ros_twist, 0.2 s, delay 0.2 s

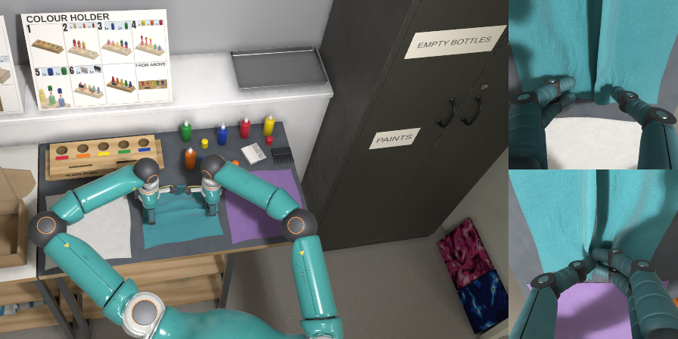R 530 150 33, 0 1 -100, 93 38 0, 0, tips 0 -4 141, 12 6 144, -12 8 144. L 472 324 30, -1 -1 -100, -93 -37 1, 45, tips 0 31 146, 12 -30 147, -12 -31 147. Base. Camera -301 22 1526, 56 1 -83, 17 -98 11

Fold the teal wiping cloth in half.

right_twist: {linear: {x: 0.000, y: 0.000, z: 0.000}, angular: {x: 0.00, y: 0.00, z: 0.00}}
right_gripper: {position: 0.000}
right_thumb: {thumb_x: 0.000, thumb_y: 0.000, thumb_z: 0.000}
right_index: {index_x: 0.000, index_y: 0.000, index_z: 0.000}
right_middle: {middle_x: 0.000, middle_y: 0.000, middle_z: 0.000}
left_twist: {linear: {x: 0.000, y: 0.000, z: -0.012}, angular: {x: 0.00, y: 0.00, z: 0.00}}
left_gripper: {position: 0.048}
left_thumb: {thumb_x: 0.000, thumb_y: 0.000, thumb_z: 0.000}
left_index: {index_x: 0.000, index_y: 0.000, index_z: 0.000}
left_middle: {middle_x: 0.000, middle_y: 0.000, middle_z: 0.000}
cmd_vel: {linear: {x: 0.000, y: 0.000}, angular: {z: 0.00}}
